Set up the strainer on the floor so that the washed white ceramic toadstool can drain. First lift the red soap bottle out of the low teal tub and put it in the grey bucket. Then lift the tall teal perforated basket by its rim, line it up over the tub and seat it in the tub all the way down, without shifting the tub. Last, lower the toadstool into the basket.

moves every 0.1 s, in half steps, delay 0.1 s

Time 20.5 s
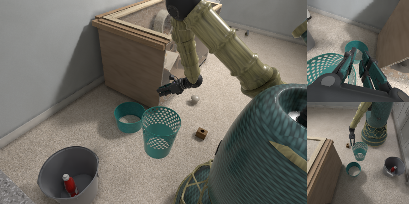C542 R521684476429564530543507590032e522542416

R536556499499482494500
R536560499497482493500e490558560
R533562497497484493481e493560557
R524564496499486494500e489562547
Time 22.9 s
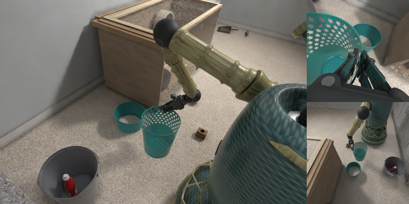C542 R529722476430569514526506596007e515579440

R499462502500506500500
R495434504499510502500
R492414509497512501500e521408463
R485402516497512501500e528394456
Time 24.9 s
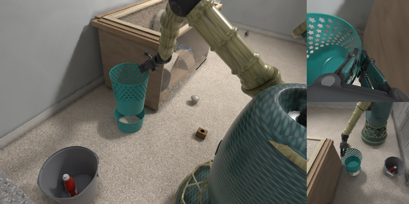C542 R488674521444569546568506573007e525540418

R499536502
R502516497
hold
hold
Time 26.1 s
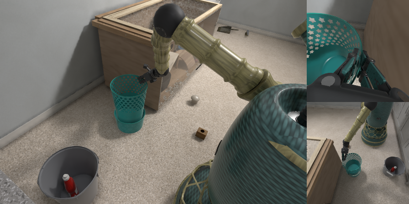C542 R487699522444569546569507572007e514561424

R501572498e482560517
R502558497e488550516
R501544498e491538514
R500536500e496530514
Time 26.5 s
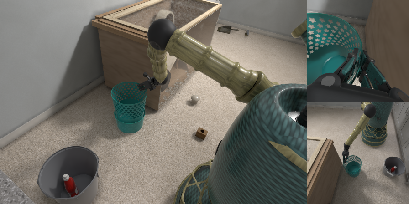C542 R488714522444569546569506573007e509575427

R501530498e497528512
R501522498e497520508
R500512500e500510507
R500504500e501504506
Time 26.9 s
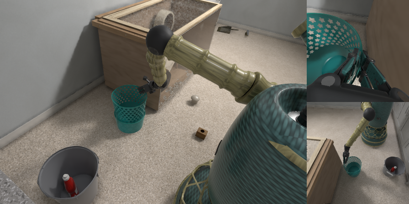C542 R488720522444569546568507573007e508582428

Re501502503
hold
hold
R500502500500500500539
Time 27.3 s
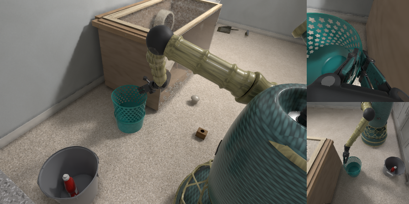C542 R488720522444569546568507573007e508582429

hold
hold
hold
hold
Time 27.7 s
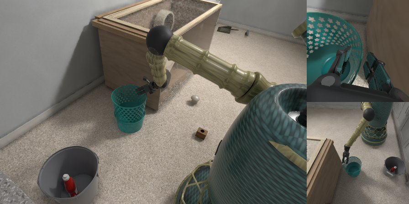C542 R488721522444569546568507573047e508582429

hold
R504492498
R508476495
R515456488
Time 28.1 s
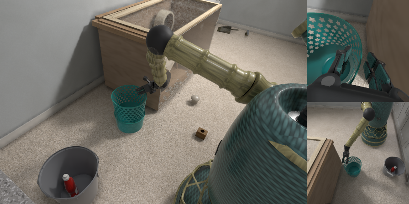C542 R488720522444569546568507573046e508582429

R530436479e515436484
R550434470498500496500
R568446463495498492500
R581470459494496491500
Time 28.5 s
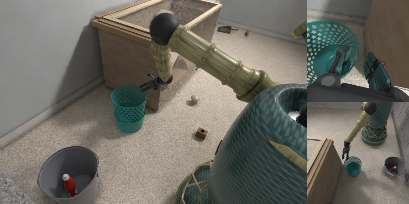C542 R497707516445570545569506572046e511569425

R590492458494496491500e516472505
R593510457495496490500e513486513
R593518457493494489500
R594518463493494489500
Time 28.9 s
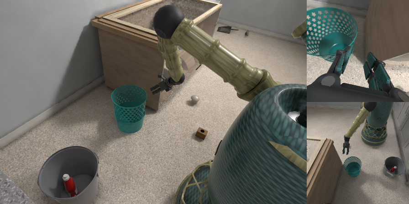C542 R516706507449576541567505574046e514562425

R599520468493496489500
R599524475491496487500e513510539
R601524483491496487500e518514549
R601524493491496487500e521520556
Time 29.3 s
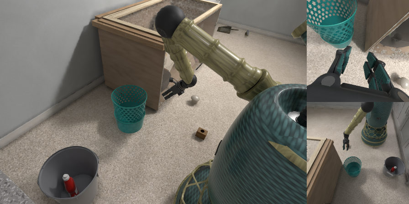C542 R538710501455582535565503576046e516564431

R599524504493494489500e524524563
R600526514493494489500
R598528521493496489500
R595528529494496487500
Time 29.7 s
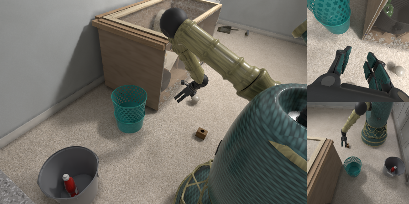C542 R560716502461587528561502579046e521569444

R592526537493496489500
R588526544493496489500e541532566
R586526552493496489500
R580526557494496487500
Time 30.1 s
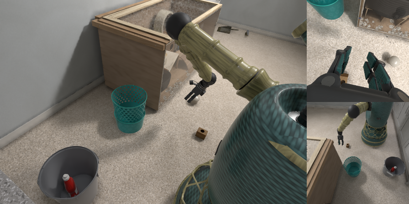C542 R580722511467592522559501581046e529578459

R574526566494496487500
R567524573494496487540
R561524579493496489540
R552522582493496489540
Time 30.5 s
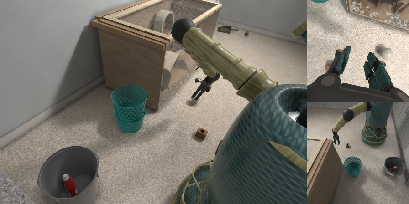C542 R597728526476596516556500583056e537587471

R544520587496496488540
R537518592496496488525
R532518596495496490500
R526520597495496490500
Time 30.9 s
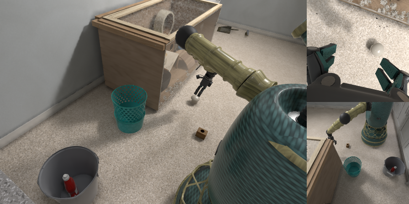C542 R606733546483598510553500585112e544598480

R522526597496496488500
R520534593496496488500
R518544587494496487500
R516552572494496487500
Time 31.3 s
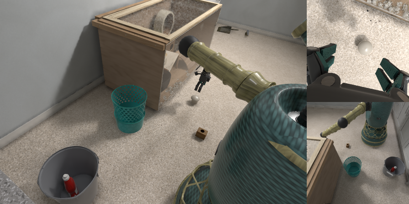C542 R612740567492600504550500586112e552613486

R510560549496496491500
R506552528499496494500
R501538510500498496500
R498522499
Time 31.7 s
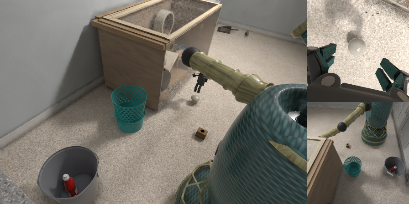C542 R614751576499600500548501588112e559630490

hold
R500500500500500500500
hold
hold
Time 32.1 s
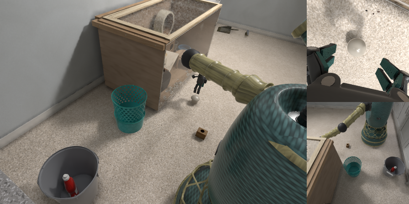C542 R614753576500600500548500588112e559633490

R499510497
R499526497
R498544499
R498552499
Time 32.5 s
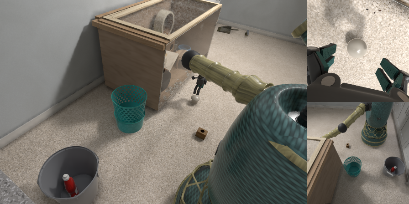C542 R614758576500600500548500588112e560635490

R498556496
R498558496
R499556497
R499550497
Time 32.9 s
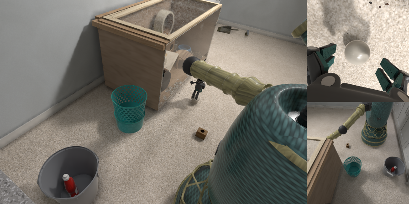C542 R613771576500600500548500588112e563645489

R499536497
R498522499
R500510500
hold
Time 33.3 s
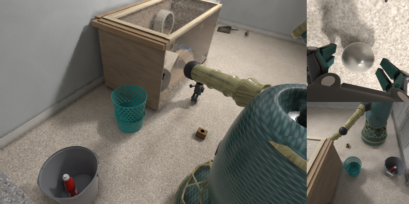C542 R613778575500600500548500588112e566652489

R500498500
R498498499500500500460
R500498500500500500460
R500498500500500500461
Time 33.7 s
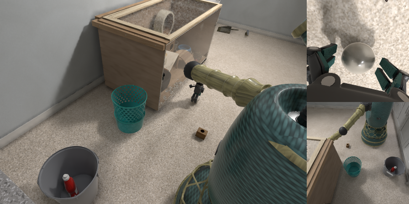C542 R613779575500600500548500588103e566652489

R500498500
hold
hold
hold
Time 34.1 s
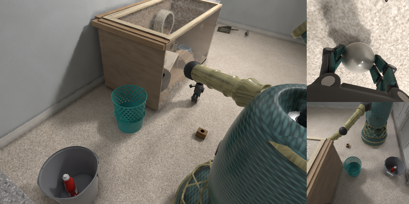C542 R613778575500600500548500588081e566652489

hold
R500482500
R498462499
R494434494
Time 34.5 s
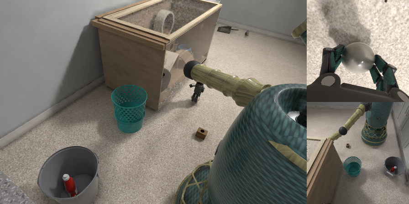C542 R613776575500600500548500588081e566651489

R491414485e460426496
R480406471e446414487
R473412457e440416479
R464420444
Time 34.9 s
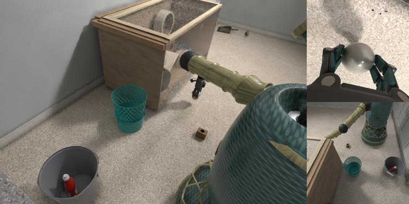C542 R610759570500600501548500588081e557636488

R458426436
R455436429
R454444423
R449448423
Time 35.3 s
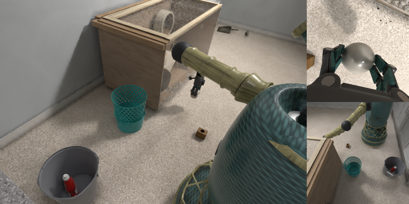C542 R601744556500600501548499588081e542619480

R445450425
R440450427
R436450429
R434452432
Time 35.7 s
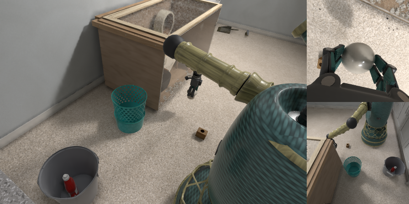C542 R589733540500600501548499588081e529606467

R432454436
R427454440
R423456442
R421458445
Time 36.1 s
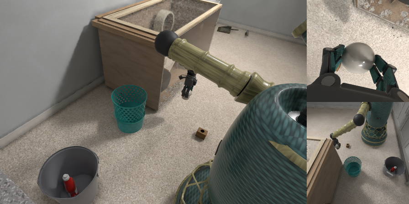C542 R574723526500600501548499588081e517595451

R419458449
R418458450
R416458454
R415460456e479458425
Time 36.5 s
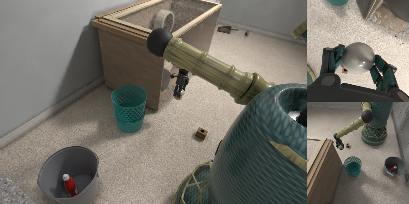C542 R556714514500600500548500588081e508586433

R413462457e503426450
R411462461e522402469
R409460464e530404479
R407464467e530416483
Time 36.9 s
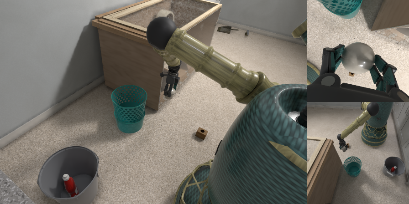C542 R537706505500600500548499588081e508572420

R405466471e529428488
R404468475e529440492
R403468481e527452498
R401472487e513474491
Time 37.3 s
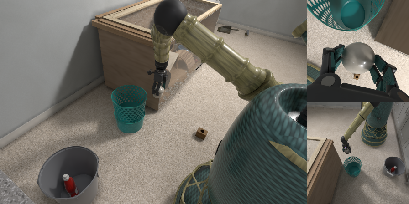C542 R515698499500600500548499588081e514556416

R399474491e502490489
R399480495e495502492
R399482503e486518489
R398494504e475536487
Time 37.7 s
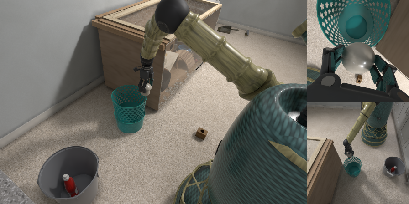C542 R493693498500600500548500588081e514553414

R400508505e472548492
R411532506
R426556505
R453568503
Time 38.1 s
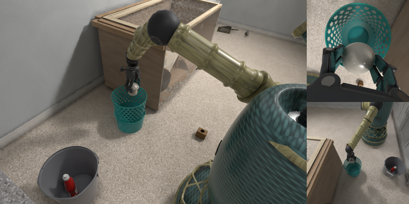C542 R472697499501600500548500588081e508563412

R477566502
R494550501
R500534500
R500514500
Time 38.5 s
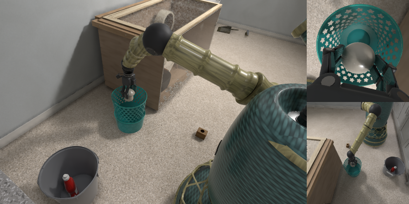C542 R467710500500600500548500588081e505575415

hold
hold
hold
hold
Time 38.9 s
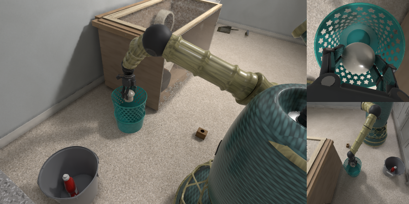C542 R467711499500600500548500588081e504576416

R502514501
R502534501
R502560501
R502576501e496548526
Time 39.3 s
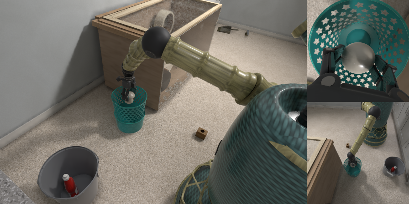C542 R467717500500600500548500588081e504579417

R502588501
R502590501
R500590500
R502592501
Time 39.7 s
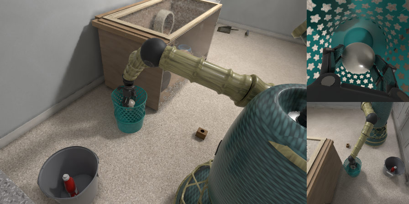C542 R467737500500600500548500588081e503592422

R502590501
R500590500e503572525
R501586498
R500580500
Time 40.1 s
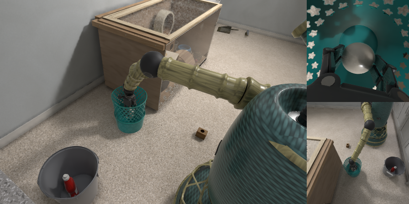C542 R467757500500600500548500588081e502609427

R500568500
R502552501
R500540500
R500534500
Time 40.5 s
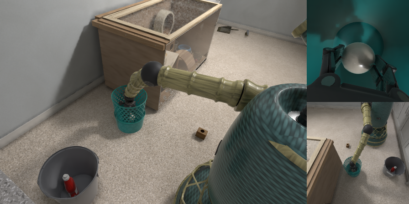C542 R468771500500600500548500588081e504623430

R501526498
R500514500
R500506500
hold
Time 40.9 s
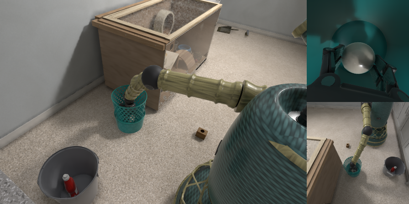C542 R467776500500600500548500588081e504628430

hold
R500500500
hold
hold
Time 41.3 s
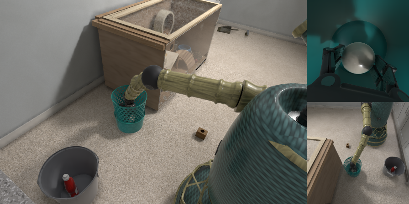C542 R467776500500600500548500588081e504628430

hold
R500498500
hold
hold
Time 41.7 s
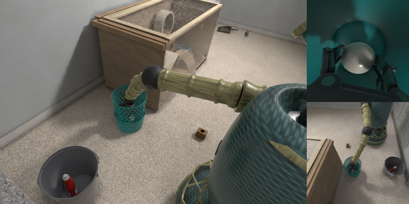C542 R467776500500600500548500588081e504628430

hold
R500500500500500500515
hold
hold
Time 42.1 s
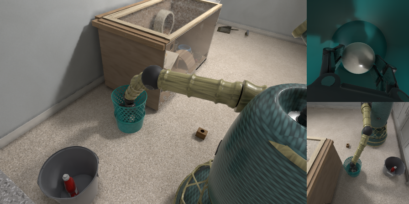C542 R467776500500600500548500588086e504628430

hold
R500496500
R500484500
R500468500
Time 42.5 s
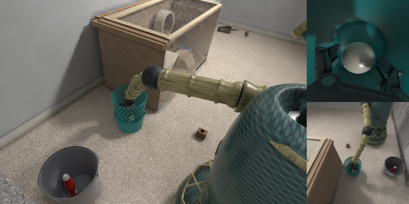C542 R468776500500600500548500588096e504628430

R500444500
R498420499
R498404499
R500402500
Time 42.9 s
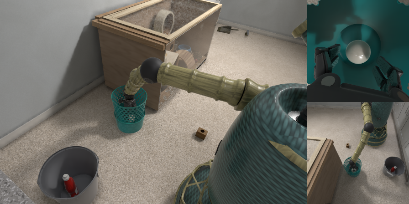C542 R467762500499600500548500588096e503617428

R500402500e499418483
R498400499e500422481
R499400502e503422476
R499400502e505426477
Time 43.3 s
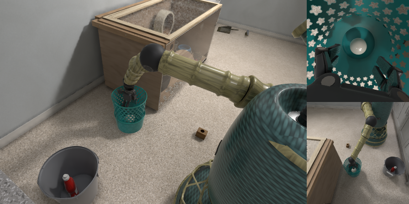C542 R467740500499600500548500588096e502599424

R499402502e507430478
R500402500
R502400497
R507402493500500500516e516426475
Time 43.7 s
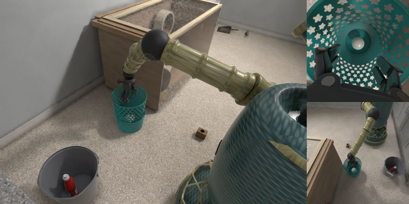C542 R468718500499600500548500588096e503582418

R519406486502500504500e532404487
R529412476506500506500e538396481
R543422466508500510500e542394475
R552436459508500510500e555390488
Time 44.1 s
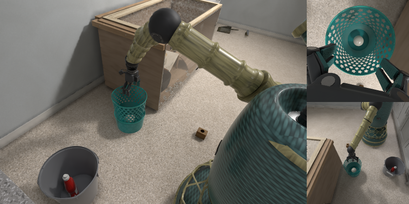C542 R473698496495600504548499588112e509562413

R551450461508500510500e559402497
R541464465506500509500
R530478474506500506500
R520484487
